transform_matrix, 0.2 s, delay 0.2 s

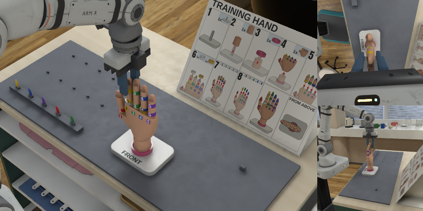R 498 95 1105, 1 0 -100, 97 23 1, 30. Camera -10 -684 1906, 44 58 -68, 79 -61 0
matrix: -0.234 0.972 0.007 0.498 0.972 0.234 -0.001 0.095 -0.002 0.007 -1.000 1.105; gripper: 0.030

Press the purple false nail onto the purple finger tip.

matrix: -0.234 0.972 0.008 0.497 0.972 0.234 0.000 0.098 -0.002 0.008 -1.000 1.128
